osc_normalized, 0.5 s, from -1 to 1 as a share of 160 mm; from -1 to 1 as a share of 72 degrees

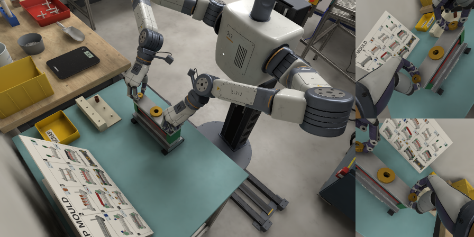R 531 -91 996, 0 0 -100, 93 36 0, 20, tips 14 28 124, 24 63 126, 6 62 125, -10 41 57, -22 40 52. L 493 115 995, -1 1 -100, -97 26 1, 20, tips 15 -27 124, 24 -62 126, 6 -63 125, -10 -41 57, -22 -41 52. Base. Camera 784 535 1709, -36 -49 -79, -84 54 5

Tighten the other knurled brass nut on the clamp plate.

[0.000, -0.006, 0.000, 0.001, 0.000, -0.529, 0.90, 0.006, 0.006, -0.002, 0.000, 0.000, 0.000, 0.000, 0.000, 0.000, 0.001, 0.005, -0.006, 0.000, 0.000, 0.000, -0.001, 0.000, -0.001, -0.004, -0.001, -0.528, 0.89, 0.000, 0.000, 0.000, 0.000, 0.000, 0.000, 0.000, 0.000, 0.000, 0.001, -0.016, -0.011, -0.002, -0.006, -0.004, 0.000, 0.000, 0.000]
